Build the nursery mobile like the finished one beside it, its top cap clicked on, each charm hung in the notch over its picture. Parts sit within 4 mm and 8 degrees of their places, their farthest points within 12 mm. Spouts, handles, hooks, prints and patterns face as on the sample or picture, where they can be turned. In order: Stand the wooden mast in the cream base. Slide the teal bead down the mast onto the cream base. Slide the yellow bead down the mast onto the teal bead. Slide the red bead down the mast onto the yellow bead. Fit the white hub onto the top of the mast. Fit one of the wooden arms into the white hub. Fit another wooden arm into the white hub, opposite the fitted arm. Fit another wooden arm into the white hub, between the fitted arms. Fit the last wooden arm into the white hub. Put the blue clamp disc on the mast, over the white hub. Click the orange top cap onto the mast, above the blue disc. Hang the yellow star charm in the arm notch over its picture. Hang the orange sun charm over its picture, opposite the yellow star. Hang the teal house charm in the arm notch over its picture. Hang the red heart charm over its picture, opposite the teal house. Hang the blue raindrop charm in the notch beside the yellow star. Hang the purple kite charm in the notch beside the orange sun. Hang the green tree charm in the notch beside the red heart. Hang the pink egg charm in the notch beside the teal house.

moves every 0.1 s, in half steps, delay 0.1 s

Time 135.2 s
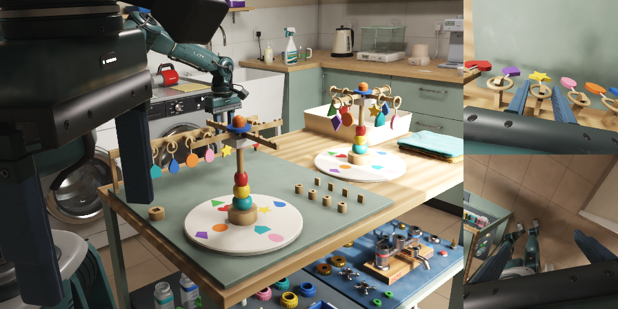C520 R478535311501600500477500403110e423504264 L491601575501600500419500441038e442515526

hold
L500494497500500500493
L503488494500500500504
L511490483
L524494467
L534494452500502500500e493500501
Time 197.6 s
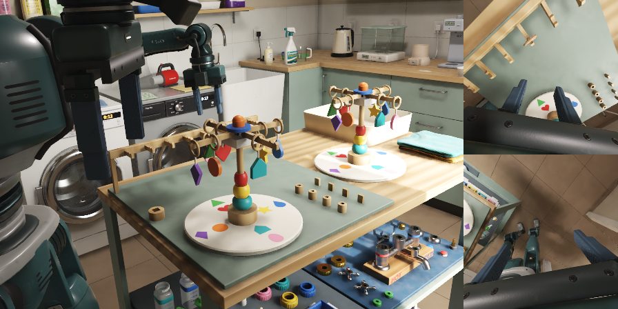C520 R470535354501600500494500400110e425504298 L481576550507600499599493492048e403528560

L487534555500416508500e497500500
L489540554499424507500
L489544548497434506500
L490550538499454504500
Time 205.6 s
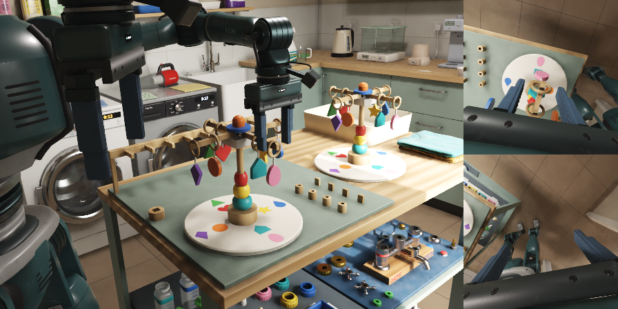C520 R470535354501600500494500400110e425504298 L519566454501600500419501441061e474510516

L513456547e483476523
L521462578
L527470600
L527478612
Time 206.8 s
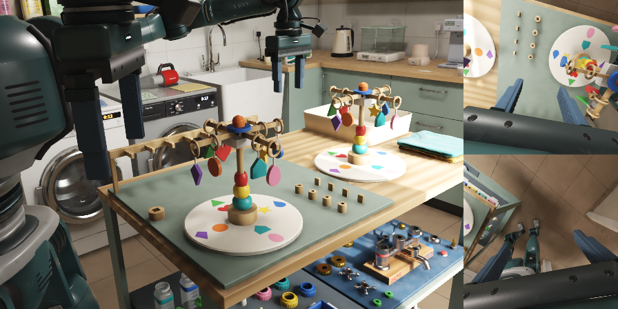C520 R470535354501600500494500400110e425504298 L534551516500600499419500441061e462509533

L507496527
hold
hold
hold
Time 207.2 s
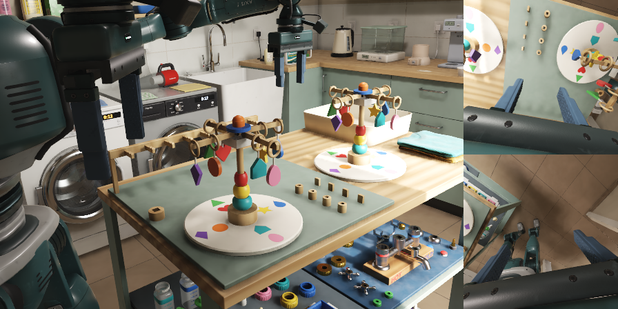C520 R470535354501600500494500400110e425504298 L536551521500600500419500441061e463509533

hold
hold
hold
hold
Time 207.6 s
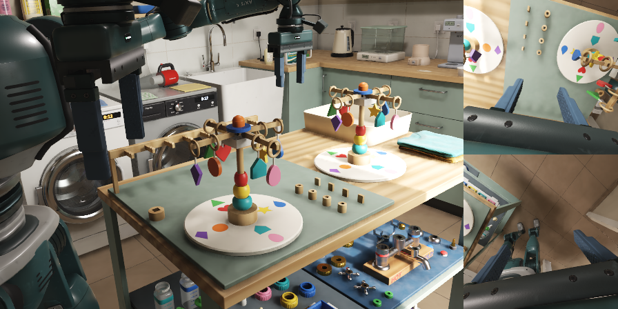C520 R470535354501600500494500400110e425504298 L536551521500600500419500441061e463509533

hold
hold
hold
hold
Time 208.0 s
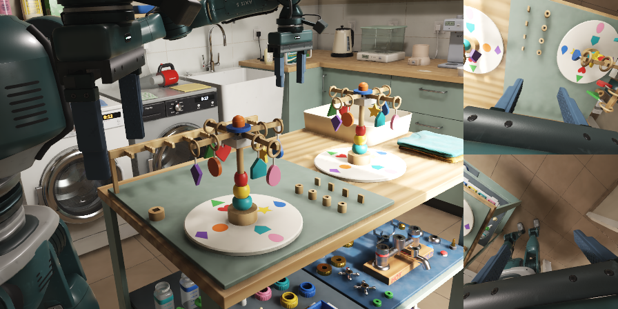C520 R470535354501600500494500400110e425504298 L536551521500600500419500441061e463509533

done
